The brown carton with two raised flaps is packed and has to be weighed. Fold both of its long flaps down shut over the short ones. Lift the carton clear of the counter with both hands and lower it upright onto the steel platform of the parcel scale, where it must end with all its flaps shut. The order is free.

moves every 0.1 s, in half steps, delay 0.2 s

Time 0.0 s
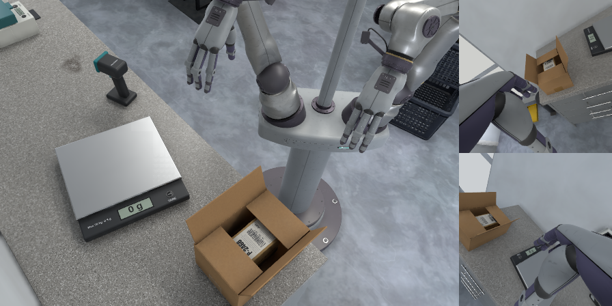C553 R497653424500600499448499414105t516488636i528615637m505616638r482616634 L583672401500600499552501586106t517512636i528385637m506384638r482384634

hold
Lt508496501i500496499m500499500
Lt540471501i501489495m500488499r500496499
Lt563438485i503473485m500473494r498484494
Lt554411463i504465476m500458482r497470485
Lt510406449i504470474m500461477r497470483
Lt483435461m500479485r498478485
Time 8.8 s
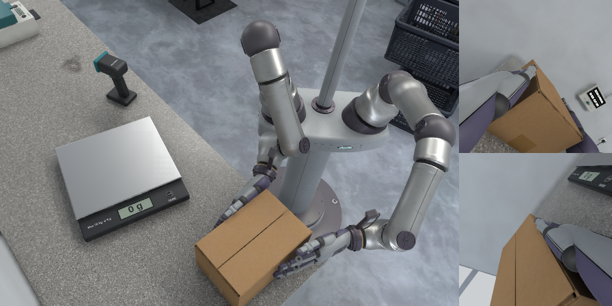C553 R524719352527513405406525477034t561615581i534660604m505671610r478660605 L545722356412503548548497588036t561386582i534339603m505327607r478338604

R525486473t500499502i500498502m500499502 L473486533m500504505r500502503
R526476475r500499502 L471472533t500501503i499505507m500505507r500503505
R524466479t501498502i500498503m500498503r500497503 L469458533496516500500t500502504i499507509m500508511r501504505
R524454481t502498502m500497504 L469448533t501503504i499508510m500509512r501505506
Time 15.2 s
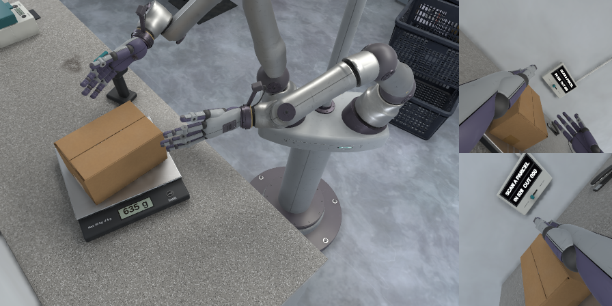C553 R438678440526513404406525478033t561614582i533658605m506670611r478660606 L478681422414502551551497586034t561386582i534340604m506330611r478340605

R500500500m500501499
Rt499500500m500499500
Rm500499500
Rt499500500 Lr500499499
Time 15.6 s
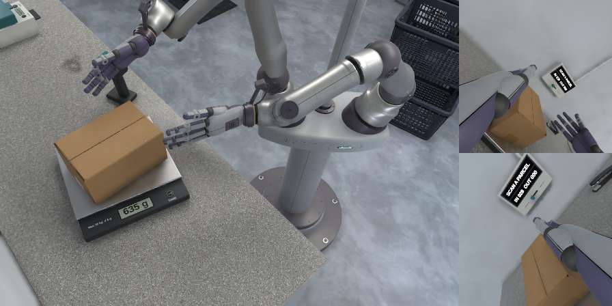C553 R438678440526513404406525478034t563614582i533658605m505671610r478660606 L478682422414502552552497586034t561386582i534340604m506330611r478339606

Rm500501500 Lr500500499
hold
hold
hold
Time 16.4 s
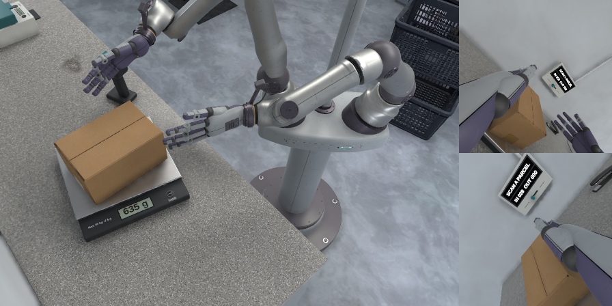C553 R438678440526513404406525478034t561614582i533658605m505671610r478660606 L478682422414502552552497586034t561386582i534340604m506330611r478339606

Lr500499499
Lr500499498
hold
hold
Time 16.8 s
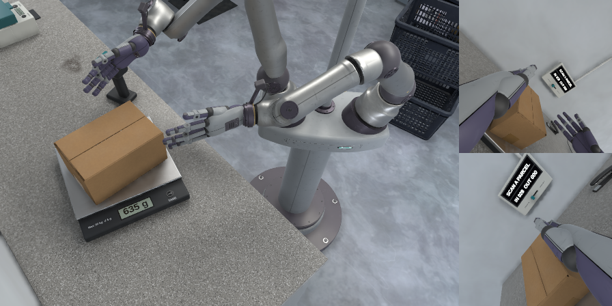C553 R438678440526513404406525478034t561614582i533658605m505671610r478660606 L478682422414502552552497586034t561386582i534340604m505330611r478339606

done
